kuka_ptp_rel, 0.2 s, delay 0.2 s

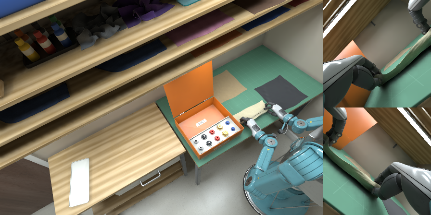R joints 12 28 -65 108 -67 -66 93, 430 -100 25, 70 -1 -72, 72 -1 70, 3, tips 15 37 123, 21 49 125, 5 60 124. L joints 10 26 -63 107 -68 -62 91, 434 90 25, 69 -1 -72, -72 1 -69, 0, tips 14 -44 122, 24 -54 125, 4 -59 124. Torso joints 307. Base. Camera 104 701 1178, 54 -15 -83, -48 -86 -16

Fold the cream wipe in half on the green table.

R: PTP_REL {A1 -0.07, A2 -0.12, A3 0.14, A4 0.23, A5 0.08, A6 -0.20, A7 -0.09}
R: GRIP(20.8)
R: SET_thumb({thumb_x -1.5, thumb_y -21.0, thumb_z 5.4})
R: SET_index({index_x 1.5, index_y 25.3, index_z 5.5})
R: SET_middle({middle_x -1.0, middle_y 6.8, middle_z 1.8})
L: PTP_REL {A1 0.01, A2 0.41, A3 -0.04, A4 0.55, A5 0.23, A6 0.35, A7 -0.18}
L: GRIP(20.5)
L: SET_thumb({thumb_x -1.6, thumb_y 23.3, thumb_z 5.4})
L: SET_index({index_x 0.2, index_y -19.5, index_z 3.5})
L: SET_middle({middle_x -0.6, middle_y -8.7, middle_z 1.6})
